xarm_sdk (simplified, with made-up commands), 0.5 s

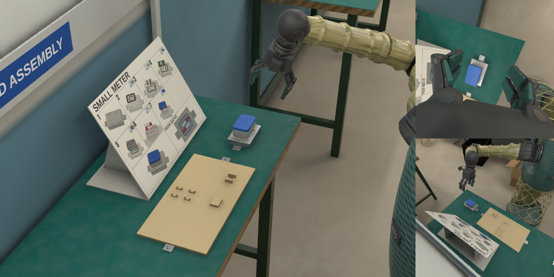R 400 -647 959, 20 -25 -95, -88 38 -29, 90. Camera 613 988 1936, -1 -81 -58, -100 3 -1
arm.set_servo_cartesian([400.1, -647.3, 958.8, -163.1, -8.5, -115.6])
arm.set_gripper_position(683)

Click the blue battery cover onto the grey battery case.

arm.set_servo_cartesian([393.5, -651.7, 966.7, -161.3, -9.9, -115.9])
